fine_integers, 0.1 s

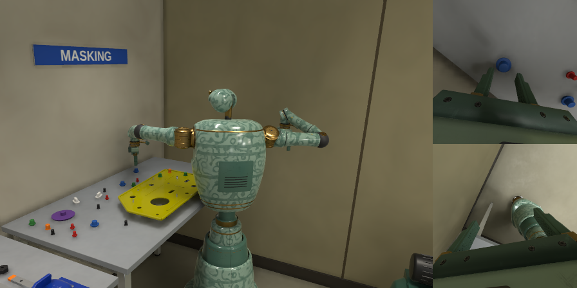R 285 -428 242, -1 -1 -100, -98 -18 1, 110. L 559 514 71, -1 -2 -100, -100 -1 1, 43. Base. Camera -1643 419 794, 95 -20 -26, -20 -98 3
28461,-42842,24159,24019,-20063,-99,11000,55948,51405,7084,22162,-21999,102,4298,0,0,0

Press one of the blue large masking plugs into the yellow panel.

28410,-42851,24165,24044,-20048,-117,11000,56073,51500,6928,22216,-22079,74,4298,18,9,-4
